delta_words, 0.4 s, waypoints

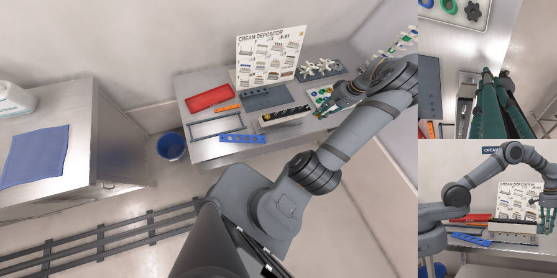R 609 667 405, 0 100 -1, 94 0 -35, 29. Base. Camera 766, 0 93 36, 100 0 0

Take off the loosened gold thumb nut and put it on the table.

R right 4 down 73 tipaway 1 cw 6 close 13 B500500500
